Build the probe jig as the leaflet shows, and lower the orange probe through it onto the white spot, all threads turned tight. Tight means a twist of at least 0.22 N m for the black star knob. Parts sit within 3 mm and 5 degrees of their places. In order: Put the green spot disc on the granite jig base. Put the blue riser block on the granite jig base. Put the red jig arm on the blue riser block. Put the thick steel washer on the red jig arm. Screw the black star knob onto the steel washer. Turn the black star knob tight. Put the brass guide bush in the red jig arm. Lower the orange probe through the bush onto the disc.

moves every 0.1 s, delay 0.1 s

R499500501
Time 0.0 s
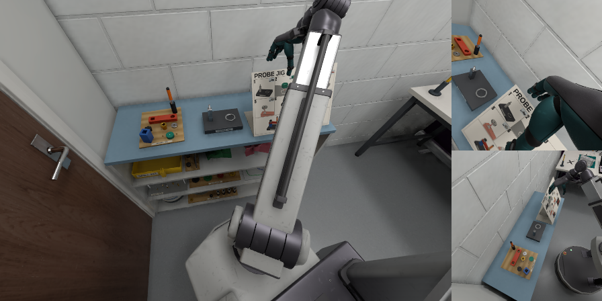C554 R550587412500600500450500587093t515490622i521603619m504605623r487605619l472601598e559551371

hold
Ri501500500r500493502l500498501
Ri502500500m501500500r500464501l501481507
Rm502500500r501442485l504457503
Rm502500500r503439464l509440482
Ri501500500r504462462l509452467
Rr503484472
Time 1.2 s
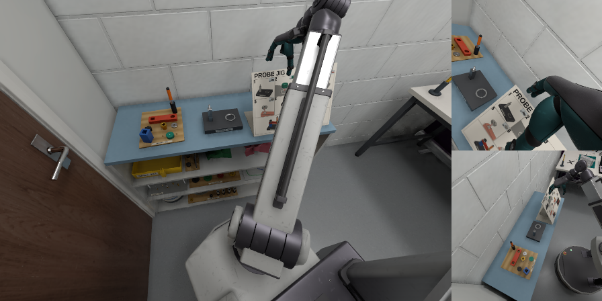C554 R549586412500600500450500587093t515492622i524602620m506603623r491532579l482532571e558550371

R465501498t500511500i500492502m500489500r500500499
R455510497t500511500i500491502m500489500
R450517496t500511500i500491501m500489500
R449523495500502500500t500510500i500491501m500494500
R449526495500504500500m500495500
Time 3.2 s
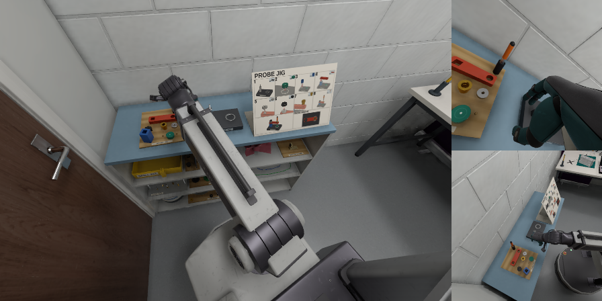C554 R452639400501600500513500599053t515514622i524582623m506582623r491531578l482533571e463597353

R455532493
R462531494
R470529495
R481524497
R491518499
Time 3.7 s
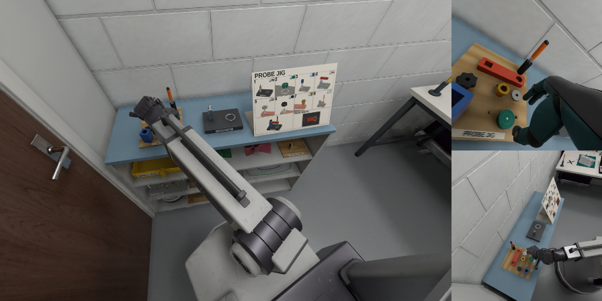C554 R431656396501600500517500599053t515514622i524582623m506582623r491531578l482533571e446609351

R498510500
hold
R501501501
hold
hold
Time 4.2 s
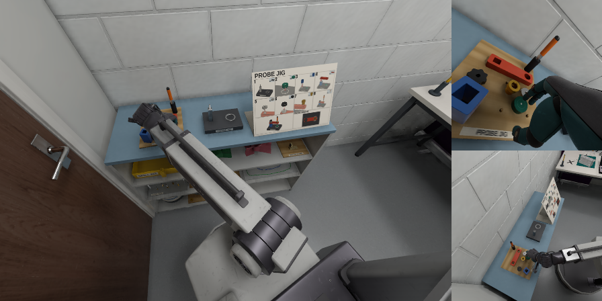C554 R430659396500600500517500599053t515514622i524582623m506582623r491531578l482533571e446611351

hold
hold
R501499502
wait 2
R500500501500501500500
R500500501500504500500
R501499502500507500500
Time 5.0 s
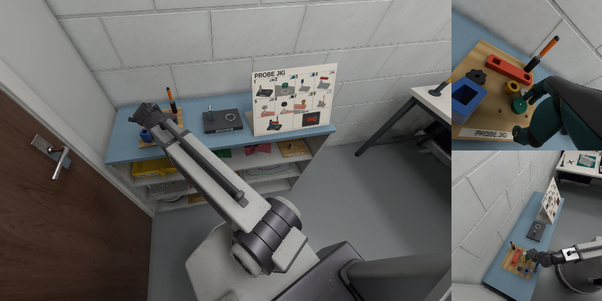C554 R430659397500600500517500598053t515514622i524582623m506582623r491531578l482533571e446611351

R501497504500513500500
R501497506499519500500
R500498507499525500500
R501499508500529500500
R501499508500531499500
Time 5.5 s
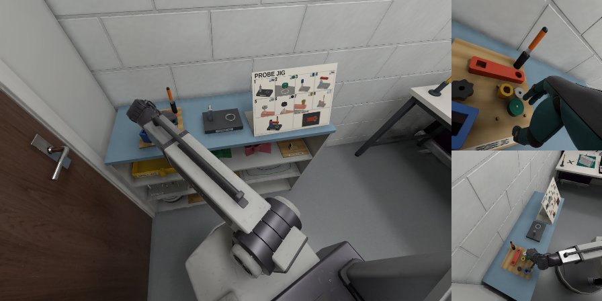C554 R430658399500600499550501587053t515514622i524582623m506582623r491531578l482533571e436610357

R501499508500530499500
R501500508500530500500
R501501508500529500500
R501501507499524499500
R501502506499519499500
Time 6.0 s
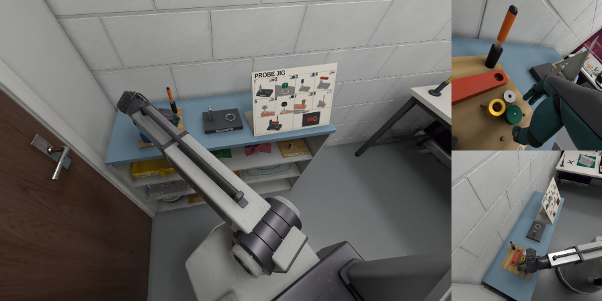C554 R431658402499600500586500551053t515514622i524582623m506582623r491531578l482533571e427610367

R501503504500512500500
R500504502500505500500
R500503501
hold
R501500501
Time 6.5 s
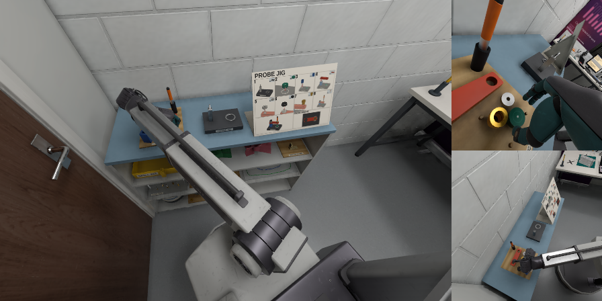C554 R431659403500600500594500534053t515514622i524582623m506582623r491531578l482533571e423611373

hold
R501501501
R500506501
R500512500t500502500i500498500m500498500
R500514500t500505500i500495500m500495500
R500513500t500509500i500492500m500492500
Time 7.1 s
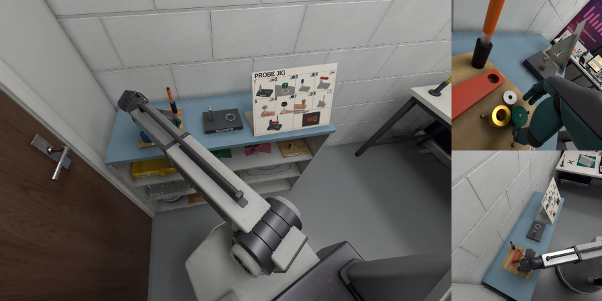C554 R431663403500600500594500534049t515516622i524580623m506580623r491531578l482533571e423615373

R500507501t500510500i500490500m500490500
Ri500495500m500495500
R501500501t500505500i500494500m500495500
Rt500497499i499497499m500498499l501500500
Rt501504498i499494499m500495498r500499497l501499497
Rt501513496i499492499m500493498r500499496l502499496
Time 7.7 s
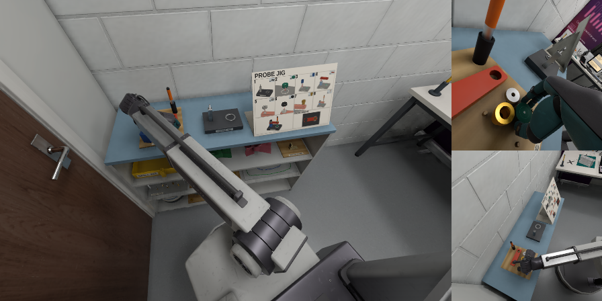C554 R431665403500600500594500534035t515520622i524571623m506571623r491531578l482532570e423616373

R500499500t502516496i499493499m500494498r500499496
R501494500t501518495i499490498m500491498r500499496l502499496
R503489500i499489498m500490498r500499496l501499496
R513484498r500499496l501499496
R525481496r500499496l501499496
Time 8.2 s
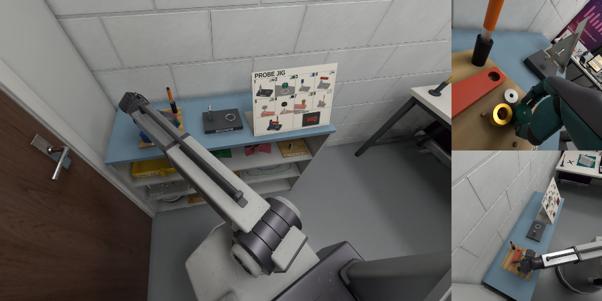C554 R432662403500600500594500534032t515522621i524569623m506569623r492529573l483531563e425613372

R538480494r500499496l501500496
R547480494500499500500r500499496
R553482495500493500500r500499496
R554484498500486500500r500500496l500501498
R555487502500480500500
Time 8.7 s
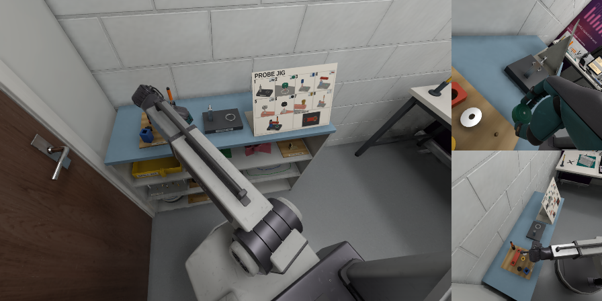C554 R455652400499600500591501541032t515522622i524569623m506569623r492528568l484530558e450604365

R553489507500476499500
R553491512500474499500t502518495r500500497
R552494517501472499500
R551498523501471500500
R548502528501472500500
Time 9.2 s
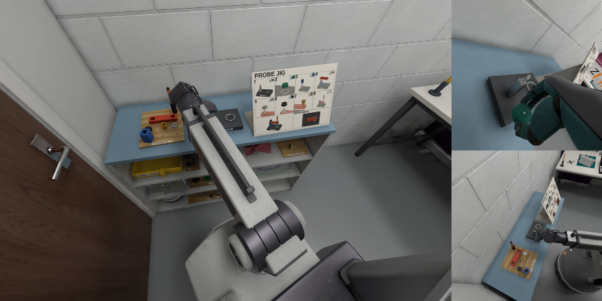C554 R483647405500600499562501578032t515522622i524569623m506569623r492528565l483531556e483602361

R546506532501473500500
R541511534501476500500
R532516531501481500500
R523518525501486500500
R513517516501491500500
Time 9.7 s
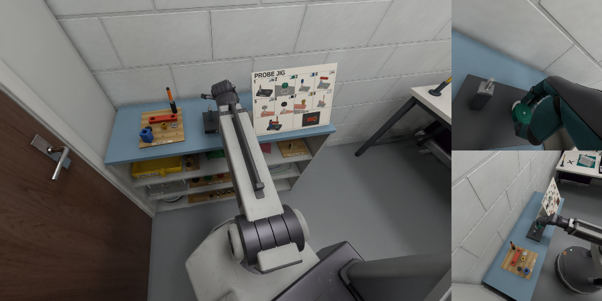C554 R503652420500600499526501597032t515522622i524569623m506569623r492528565l483531556e504605369

R505513508501496500500
R500508503
hold
hold
hold
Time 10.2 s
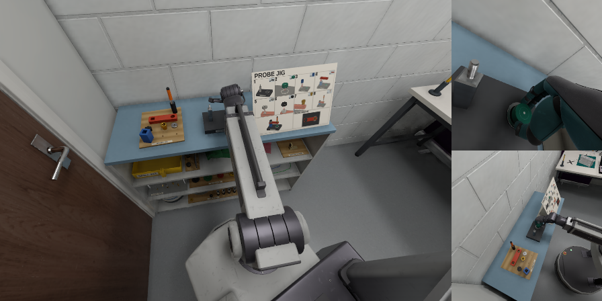C554 R506657424500600500518500598032t515522622i524569623m506569623r492528565l483531556e509610372

R500500501
R500500501500500499500
R499502501500499497500
R498503502501499496500
R498505502501500497500
R500506501
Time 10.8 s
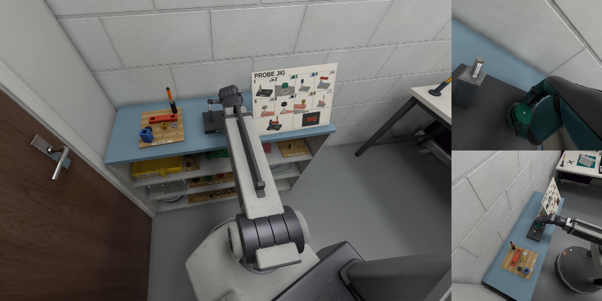C554 R506659424504600501517498599032t515522622i524569623m506569623r492528565l483531556e507611372

R500505501
R500503501
hold
Rt501516496r500501498
hold
Rt501517495
Rt501517496m500491497
R500501500t500508498i499496499m500496498r500500499
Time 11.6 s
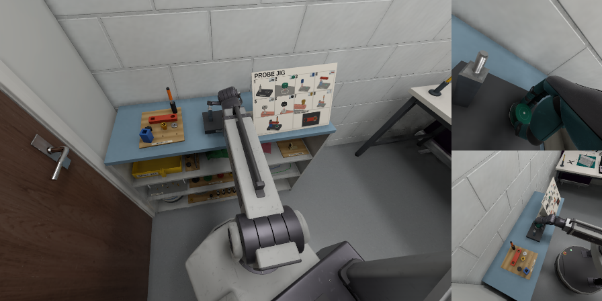C554 R506660424505600501517498598032t515522622i524569623m506569623r492529564l483531556e507612372

Rt501500500i500501500m500501500r500500501l501500500
R500501501t500499500r500500501l501500500
R500501501m500501500r499500500l499500500
Rt500499500i500501500m500501500r500500499l499500500
Rt500499500i500502500m500502500
Rt500495500i500506500m500507500r500500501l501500502
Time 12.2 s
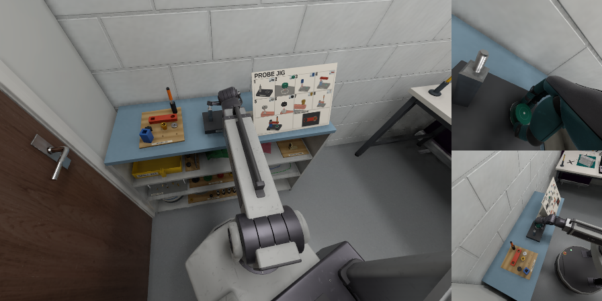C554 R506660424505600501517498598037t515519622i524571623m506570623r492529565l483531556e507613372

Rt500491500i500510500m500514500r500501507l500500508
Rt500493500m500515500r499501506l500499508
Rt500497500i499505500m500507500l500500505
R500498501t500501500m501500500r499501503l500500505
R500493501m500497500r500501503l500500505
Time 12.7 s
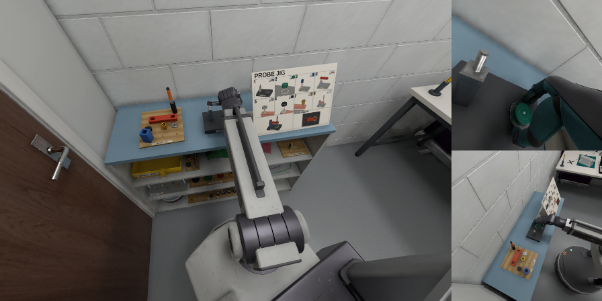C554 R506660424505600501517498598056t515512622i524581623m506584623r492530572l482531563e507613372

R497486500t500503500i500499500m500499500r500501505l500502507
R490479499t499500500i500501500m500499500r500501503l500501502
R480474497r500501502l500501502
R467474494t500499500i500501500l500501502
R458477492
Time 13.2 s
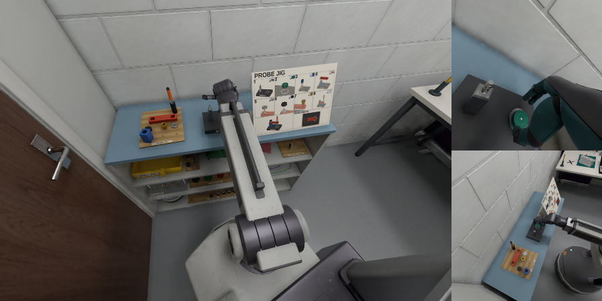C554 R498649423505600501517498598054t515513622i524582623m507582623r492532578l482532569e500603371

R452481492
R452486491
R451490490499499501500
R450492489
R450494489499498501500
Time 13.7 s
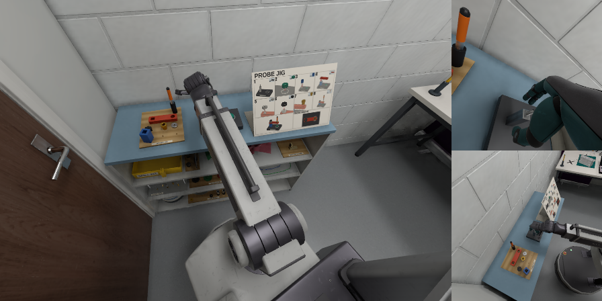C554 R475642418505600501517498599054t515513622i524582623m507582623r492532578l482532570e483598368

R450496488
R450498487500498501500
R450500486500498502500
R451502485499498502500
R451503483
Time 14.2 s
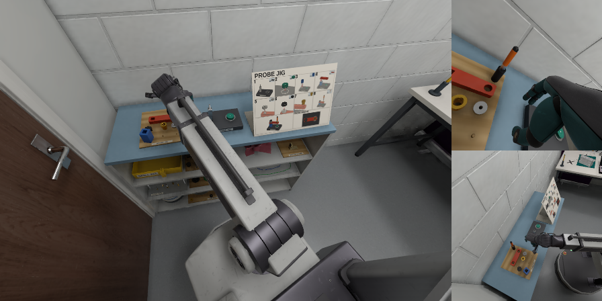C554 R445640409503600501514499599054t515513622i524582623m507582623r492532578l482532570e457596362

R451504482499498502500
R452505481
R454507480
R456508480499498501500
R458508480499498502500
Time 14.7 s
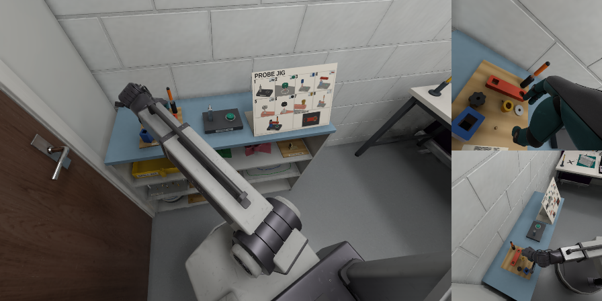C554 R419643398502600500511500599054t515513622i524582623m507582623r492532578l482532570e436598354

R462508481
R470509484500499501500
R480509489
R491508495
R497507499
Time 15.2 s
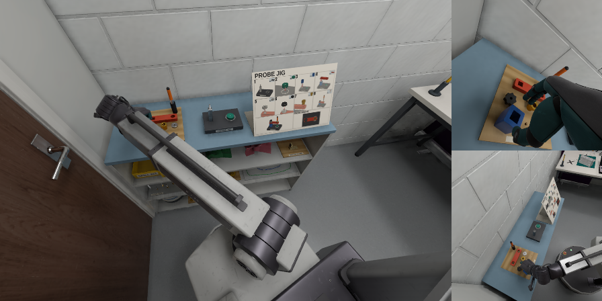C554 R405647391501600500510500599054t515513622i524582623m507582623r492532578l482532570e425601348

hold
hold
hold
R501504502
R502510502
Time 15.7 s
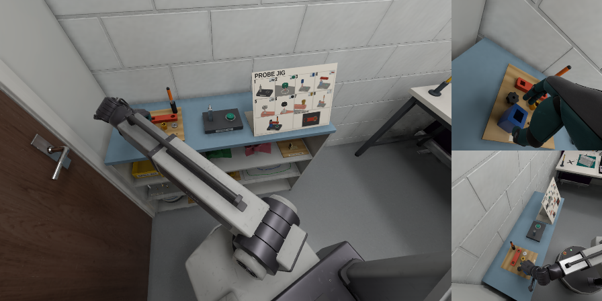C554 R404649391500600500510500600054t515513622i524582623m507582623r492532578l482532570e425603348

R502515502
R501518501t500501500i500499500m500498500
R501515501t500505500i500495500m500495500
R501511501t500508500i500492500m500492500
R501505501t500511500i500490500m500490500
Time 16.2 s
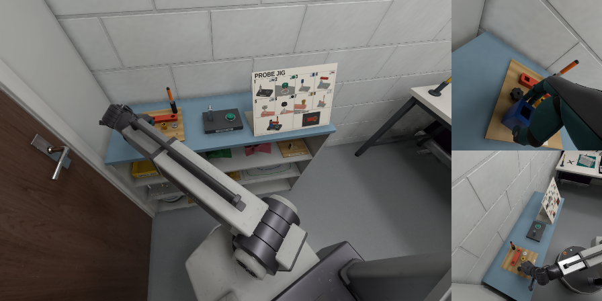C554 R405657391500600500510500600048t515516622i524579623m507579623r492532578l482532570e425609348

Ri500490500m500495500
Rt500494500i500494500m500495500
Rt500498499i500497499m500497499
Rt501509497i499494499m499494498r500499496l501499498
Rt502520495i499491498m499491497l502499496
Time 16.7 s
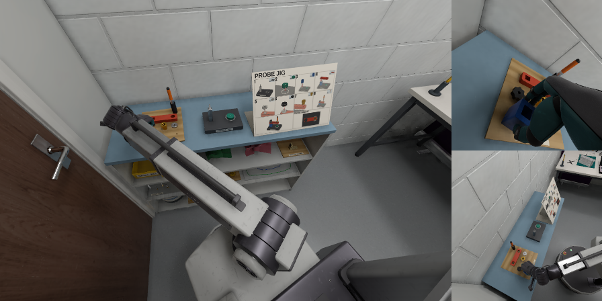C554 R405658391500600500510500600038t515517622i524570623m507570623r492532578l482532570e425610348

R500499501t502520495i499490498m499491497r500499496
R500494501t501521494i499486497m500487496r500499496l502500496
R502488501r500499496l501499496
R507482503r500499496l501499496
R514476507t502522494r500499496l501499496
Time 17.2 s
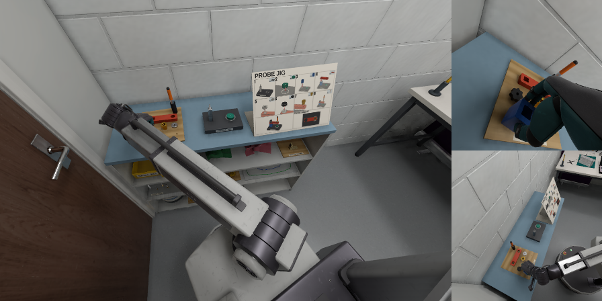C554 R405654391500600500510500600034t515519621i524568623m507569622r492530572l483531563e425608348

R526474511t502523494i498488498m499489497r500499496l501500497
R537474515r500499496l501500497
R542475517r500499496
R544476518
R545477518m500489496r500500496l500501499
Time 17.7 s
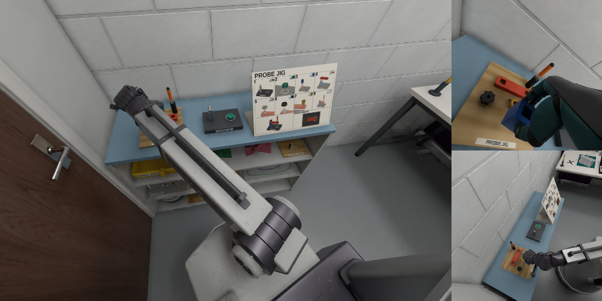C554 R425640399500600500510500600034t515519622i524568623m506568623r492528567l484530558e443595354

R544479518500500500500
R545480518500497500500
R545481518500494500500
R545482518500492500500
R546482519500491500500
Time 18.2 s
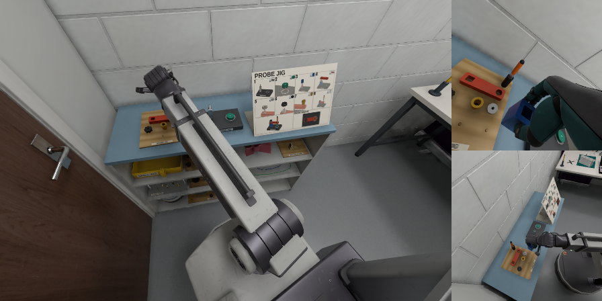C554 R449629408499600499502501600034t515519622i524568623m507568623r492529565l483531557e466586361

R546484519500491499500
R547485519501491499500
R546489518501492500500
R543493517500493500500
R537499515500495499500
